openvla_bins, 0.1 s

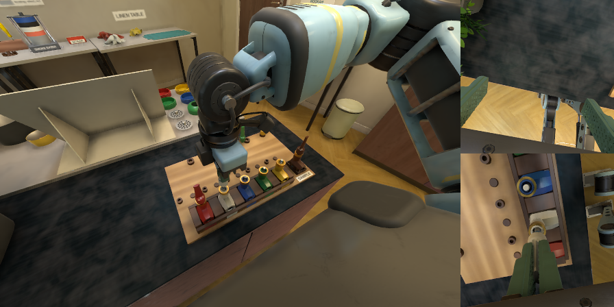R -17 50 362, 0 66 75, 47 66 -59, 6. L -375 107 178, 0 67 74, 88 -36 32, 110. Base. Head -29 48. Camera 466, 0 -67 -74

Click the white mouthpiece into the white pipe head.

128 130 131 128 128 128 0 128 128 128 128 128 128 255 128 128 128 128 128
